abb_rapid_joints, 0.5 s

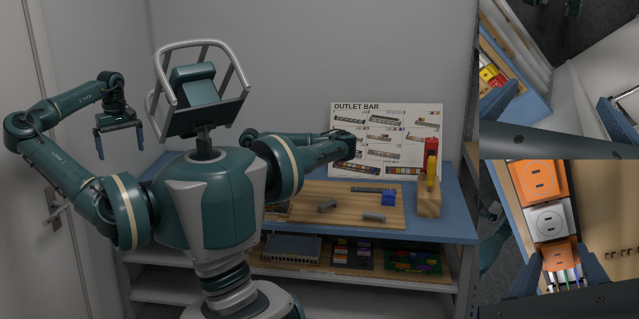R joints 64 74 -66 124 -97 93 2, 359 -311 63, 0 0 -100, 73 -68 0, 50. L joints 128 30 -97 96 -56 99 -114, 404 103 315, 0 0 -100, 0 100 0, 110. Torso joints 383. Base. Camera -1005 458 836, 82 -44 -38, -49 -87 -6
T_ROB_R: MoveAbsJ [63.7,74.1,-66.2,124.5,-96.9,92.6,1.7], vmax, fine, tool0;
T_ROB_R: g_MoveTo 49.7;
T_ROB_L: MoveAbsJ [128.1,30.1,-97.3,96.0,-56.0,98.6,-113.6], vmax, fine, tool0;
T_ROB_L: g_MoveTo 110.0;
Set_torso [382.6];
Set_base [0.0,0.0,0.0];

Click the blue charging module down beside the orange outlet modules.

T_ROB_R: MoveAbsJ [64.7,79.2,-64.1,125.6,-93.0,93.6,-1.3], vmax, fine, tool0;
T_ROB_R: g_MoveTo 55.7;
T_ROB_L: MoveAbsJ [128.2,30.0,-97.3,96.2,-56.0,98.5,-113.4], vmax, fine, tool0;
Set_base [0.1,0.1,0.0];
